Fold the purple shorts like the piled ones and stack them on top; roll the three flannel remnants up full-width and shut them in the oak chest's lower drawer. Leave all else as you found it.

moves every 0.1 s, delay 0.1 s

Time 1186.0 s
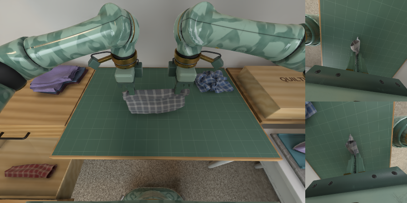C551 R525579323500600504499504400004e594530299 L483578324500600504500496600006e415539302 E500552

R500483482502500500500 L500484483502500500500e497487498
R501489489 L500489489e499493499
R500496496
hold
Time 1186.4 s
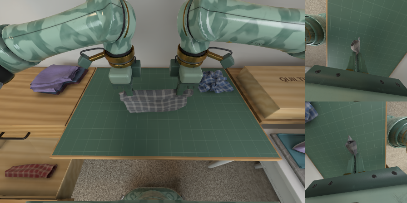C551 R525573317500600507499507400004e596525298 L483572317500600508501492600006e413534302 E500552

hold
hold
hold
hold
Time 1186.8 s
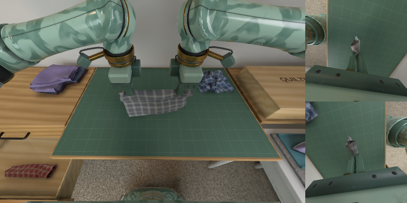C551 R525573317500600507499507400004e596524298 L483572317500600507501493600006e413533302 E500552

hold
hold
hold
R500505504 L500506504
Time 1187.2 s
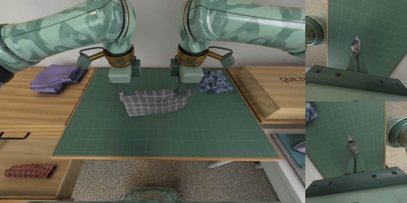C551 R525573317500600507499507400004e596524298 L483572317500600507501493600006e413533302 E500552

R500511508 L500512508
R500515511 L500515510
R501515511 L499514511
R501514511 L499513512
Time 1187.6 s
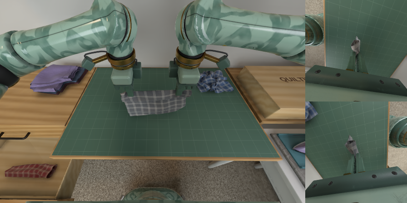C551 R525577320500600507499507400004e595528299 L483576320500600507501493600006e414537302 E500552

R500513513 L500513513
R500513515 L500513514
R501513515 L500514514
R500513514 L500513514
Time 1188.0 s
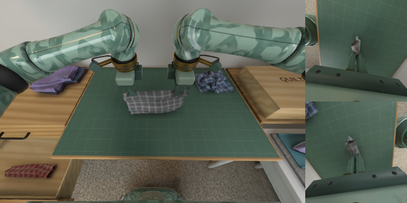C551 R525583325500600506499506400004e594533300 L483582326500600507500493600006e415542302 E500552

R500513514 L500514515
R500516516 L500516517e507518500
R501518518500500500500 L500518518500500500500e508520500
R501519519 L500519519
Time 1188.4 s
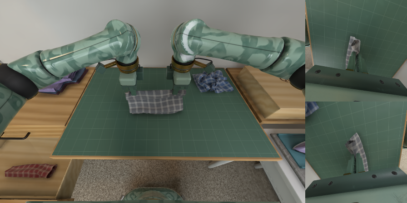C551 R525589332500600506500506400004e592538301 L483588332500600506501494600006e417548303 E500552

R500519520500500500500 L500518519500500500500
R500519520500500500500 L500518520
R500519519 L500519520500500500500
R501519520500500500500 L500519521
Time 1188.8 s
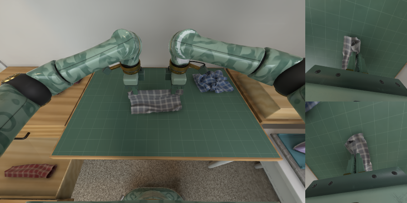C551 R525597340500600505500505400004e589544302 L483596340500600505501495600006e421555302 E500552

R501519521 L500519521
R500519522 L500518522
R500518522 L500518522
R500517521 L500517521
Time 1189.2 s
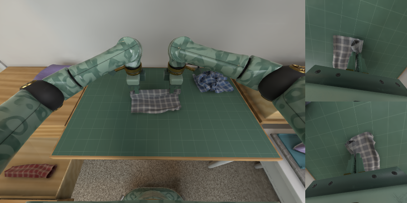C551 R525605349500600505500505400004e583550303 L483605349500600504500496600006e427560302 E500552

R500515518 L500516518
R501509511 L500509511
L500502504
R500499500
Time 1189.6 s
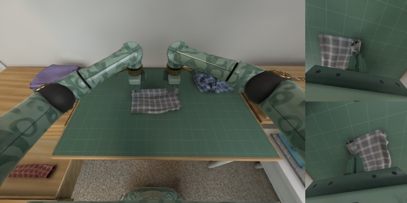C551 R525612356500600504500504400004e578553303 L483611356500600504501496600006e433563302 E500552

hold
hold
R500501499507500500500 L500500499507500500500
R500502497514500500500 L500501498515500500500
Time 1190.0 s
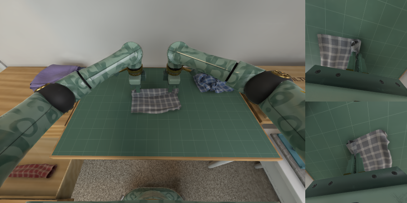C551 R525612356500600505500505400004e578553303 L483611356500600505501495600006e433563302 E500552

R501502495518500500500 L500502496518500500500
R501501496518500500500 L500501496518500500500
R501502497518500500500 L500501497517500500490e484516489
R500502496518500500500 L500501497517500500500
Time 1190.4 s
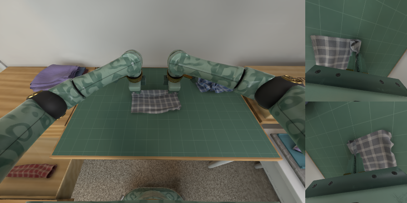C551 R525613355500596528500528404004e586556300 L483612356500596528500472596006e424568299 E500552

R500502495519500500500 L500502496519500500500
R500503494519500500500 L500503495520500500500
R501504494520500499500 L500503495520500500500
R501504494520500499500 L500503495520500500500
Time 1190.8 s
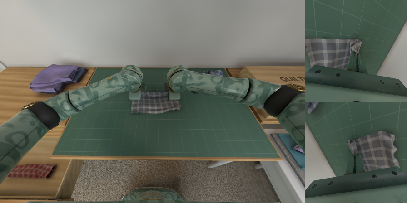C551 R525614353500585552500552415004e592560297 L483613354500585552500448585004e418574294 E500552

R501504495519500500500 L500503496519500500500
R500504496517500500500 L500504497517500500500
R500504497516501500500 L500504497516500500500
R500504497515501500500 L500503497514500500500
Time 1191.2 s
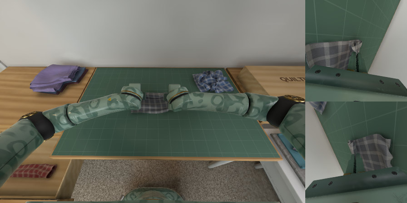C551 R525616351500568573500573432004e595567293 L483614353500568573500427568004e415580289 E500552

R500502497509500500500 L500501497509500500500
L499500499
R501499500501500499500
hold
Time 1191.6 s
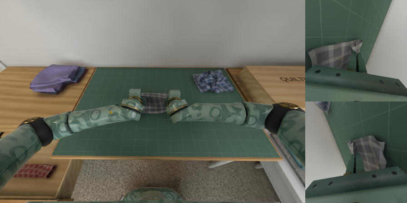C551 R525617350500558582499582442004e595571291 L483615352500558582500418558004e414583286 E500552

hold
hold
R500498501500500500506 L500498501501500500510
R500496502500500500514 L500496502501500500514
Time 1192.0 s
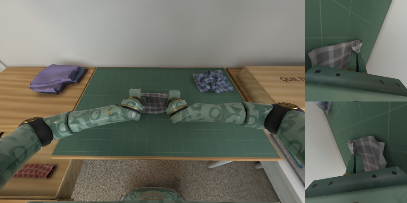C551 R525617350500557582500582443007e595572290 L483615352500558582500418558005e414583286 E500552

R500495503 L500495502500500500500
R500495502500500500509 L500495502500500500508
R500495502 L500495503
R500495501 L500495502500500500500
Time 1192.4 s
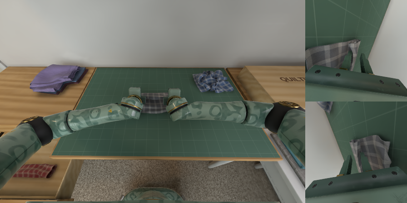C551 R525615351500558582500582442027e595571291 L483614353500557582500418557026e414582286 E500552

R500496496499500500500 L500496496499500500500
R500497489498500500500 L500496489498500500500
R500497485498500500500 L500497485498500500500
R500497486497500500500 L500497485497500500503
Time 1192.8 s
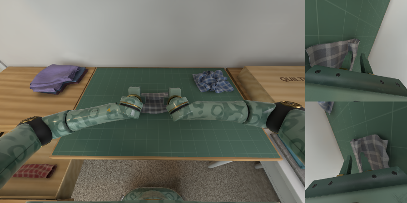C551 R525614349500559581500581441027e596570291 L483612351500559581500419559026e413582286 E500552

R499496490493500500500 L500496490493500500500e500497502
R499493494490500500504 L500494494489500500503e502492506
R499491496488500500500 L501493496488500500500
R500491495487500500500 L500493495487500500500
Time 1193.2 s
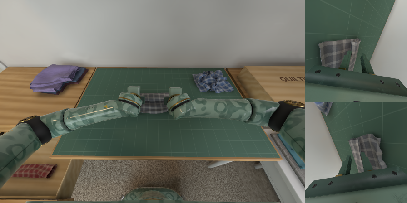C551 R525612345500567574500574433031e596569291 L483611347500567574500426567030e413582287 E500552

R500491495487500500500 L500493496487500501500
R500492495486500501504 L500493495487500501504
R499495492484500501500 L500496491485500500500
R498499488482500500500 L501499485482499500500
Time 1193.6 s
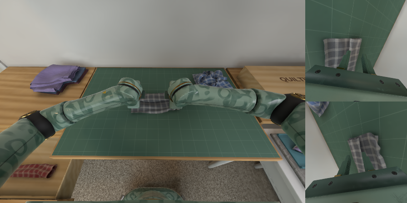C551 R525609343500581559499559419035e596565293 L483608345500580560501440580034e415579290 E500552

R498500487481500500500 L501501483480499500500
R498501486480500500504 L501501483480500500504
R499500486480500500500 L501501482480500500500
R498499486480500500500 L501500481480500500500
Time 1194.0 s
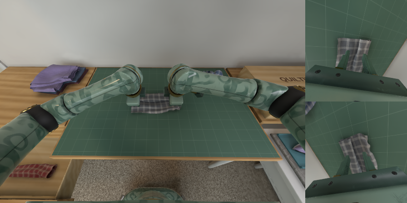C551 R524609338500594535500535406039e594560296 L483608338500594535501465594038e418575293 E500552

R498499486480500500500 L501499481480500500500
R498499486481500500500 L501499483481500500500
R499499491488500500500 L501499489487500500500
L501499496495500500503
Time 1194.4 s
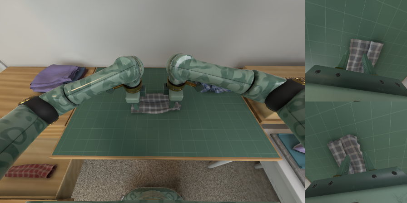C551 R524609332500600508500508400039e591556299 L484608331500600509500491600038e419570297 E500552

hold
R500500499
hold
hold
hold
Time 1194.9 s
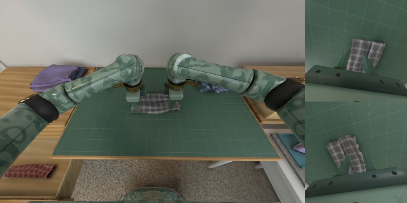C551 R524609332500600507500507400039e590556299 L484608331500600507500493600041e420569297 E500552

R501507499498500500500 L500508498498500500496
R501515499496500500496 L500517497496500500493
R501519499495500500500 L500521496495500500500
R501519498496500500500 L500519497496500500500
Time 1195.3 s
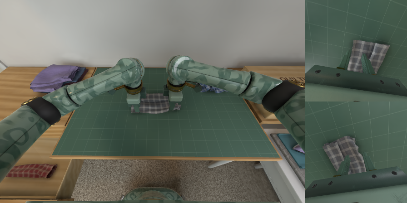C551 R524613332500600503500503400039e590557299 L484613330500600503500497600034e421571296 E500552

R501519498 L500518498
R500519499499500500500 L500516499
R500512500 L500510499
L500503499500500500500
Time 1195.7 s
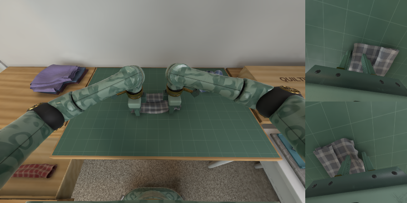C551 R524621332500600500500500400034e589562298 L484620330500600500500500600034e422575295 E500552

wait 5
R500503500
hold
hold
R500503499499500500493 L500502500499500500493
hold
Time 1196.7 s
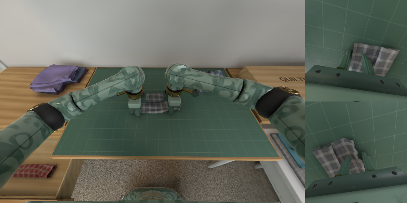C551 R524621332500600500500500400034e588563298 L484620330500600501500499600034e422575295 E500552

hold
R500503499
R500503499499500500494 L500503499499500500490
L500503499499500500490
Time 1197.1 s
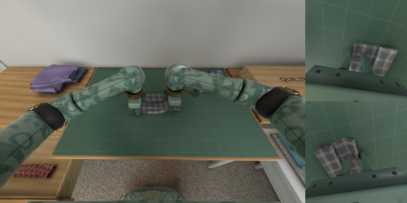C551 R524621332500600500500500400028e588562298 L484620330500600500500500600027e422575295 E500552

R500503498499500500497 L500503498499500500504
hold
R500503498499500500494 L500503498499500500496
hold
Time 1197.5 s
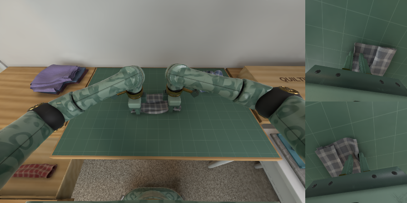C551 R524621332500600500500500400019e588562298 L484620330500600500500500600018e422575295 E500552

hold
hold
R500503498499500500494 L500503498499500500493
L500503498499500500493
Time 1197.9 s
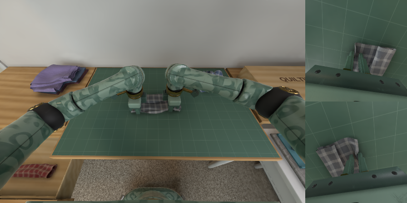C551 R524621332500600500500500400014e588562298 L484620330500600500500500600015e422575295 E500552

R500503499499500500503 L500503500500500500503
hold
hold
L499503500499500500497
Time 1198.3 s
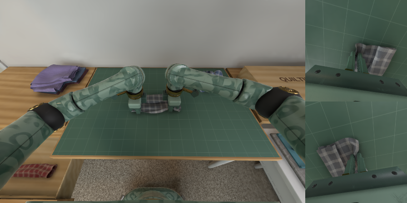C551 R524621332500600500500500400009e588563298 L484620330500600501501499600009e422575295 E500552

hold
L500503500500500500505
hold
hold
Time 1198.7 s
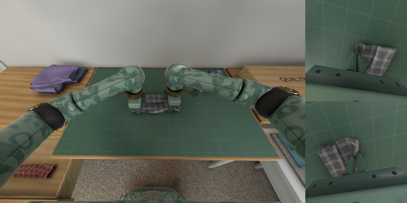C551 R524621332500600500500500400009e588562298 L484620330500600500501500600008e422575295 E500552

R500500501500500500500 L500500501
hold
L500500500500500500497
hold
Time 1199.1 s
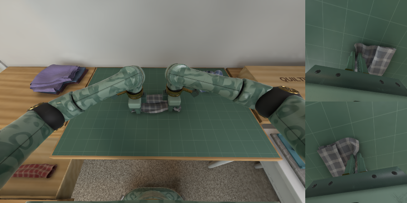C551 R524621332500600500500500400009e588562298 L484620330500600500501500600009e422575295 E500552

L500500500500500500507
R500500499500500500495
L500500500500500500495
hold
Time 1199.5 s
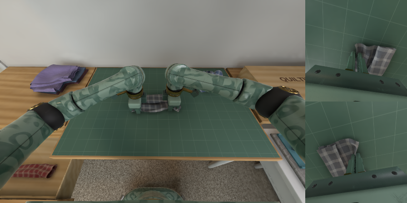C551 R524621332500600500500500400002e588562298 L484620330500600500501500600008e422575295 E500552

hold
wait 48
R500495501499500500500 L500495501499500500500
R500489503498500500500 L499489503498500500500
R500486504497500500500 L499485504497500500500
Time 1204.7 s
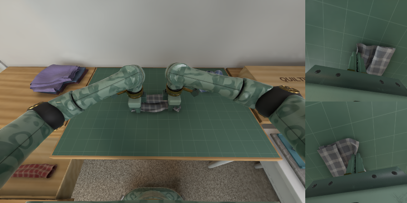C551 R524619332500600499500499400002e588562298 L484619330500600499501501600002e422575295 E500552

R500486504497500500500 L499485505497500500500
R500486508497500500500 L499486509497500500500
R500487511496500500500 L499486513496500500500
R500487513495500500500 L500486515495499500500
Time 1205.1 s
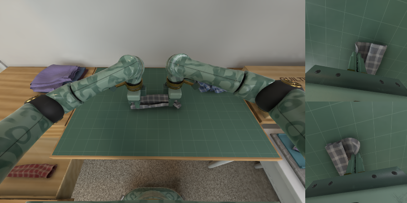C551 R524614335500600495500495400002e587558300 L484613333500600495501505600002e423570298 E500552

R500488513495500500500 L500486515495499500500
R500492514495500501500 L500491515495500500500
R500497514495500500500 L500497516495500500500
R500500514495500500500 L500500517495500500500
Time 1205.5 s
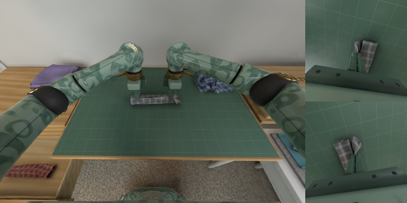C551 R524610341500599487500487401002e582554302 L484609340500599486500514599002e428564301 E500552

R500501514494500500500 L500500517495500500500
R501503513494500500500 L500503515495500500500
R500504511495500500500 L500506513495500500500
R500506510495500500500 L500507512495500500500
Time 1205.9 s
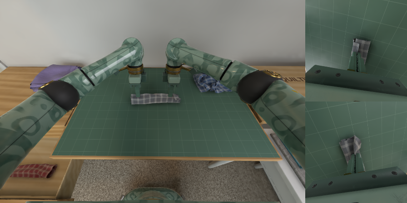C551 R524611347500598478500478402002e573554304 L484610347500598478500522598002e436561303 E500552

R500506509495500500500 L500506511495500500500
hold
R500501501499500500500 L500501502
hold
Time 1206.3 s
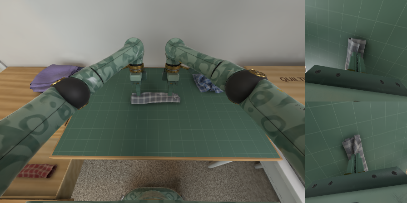C551 R524613350500596472500472404002e565554304 L484612350500596472501528596002e445559304 E500552

hold
hold
R500501501 L500501503499500500500
R500502502498500500500 L500503506498500500500
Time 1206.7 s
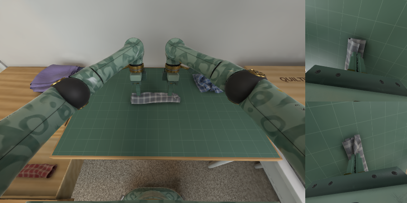C551 R524613350500596472500472404002e564554305 L484612350500596473501527596002e445559304 E500552

R500503503497500500500 L500504508498500500500
R500503502 L499504507498500501500
R500501501499500500500
L500500501
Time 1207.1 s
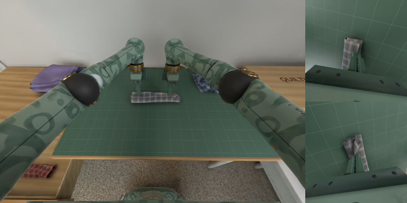C551 R524615351500595469500469405002e560554305 L484614353500595469500531595002e454555304 E500552

hold
hold
R500499500500500499509 L500499500500500500510
R500499502 L500499503500500500509
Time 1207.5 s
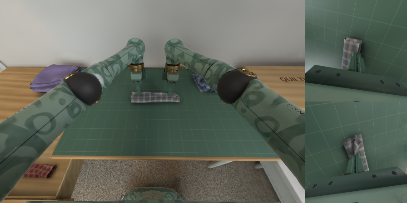C551 R524615351500595469500469405002e559554305 L484614353500595469500531595002e456554304 E500552

R499499504500500500512 L500498504500500500511
R500498506 L500498503
R500498506
L499499500
